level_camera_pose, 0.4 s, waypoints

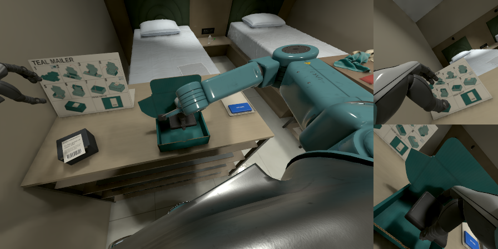R -22 412 341, 0 100 0, -20 0 98, 85, tips 15 -1 125, 21 98 125, 4 99 125. L -453 239 310, 2 85 53, 35 49 -80, 57, tips 15 -11 124, 21 -83 126, 4 -83 125. Base. Head -27 53. Camera 562, 0 80 60, 100 0 0
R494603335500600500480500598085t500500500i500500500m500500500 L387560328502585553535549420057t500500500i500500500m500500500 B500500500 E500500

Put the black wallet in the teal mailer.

R494606335500600500480500598070t501520501i499483502m500494500
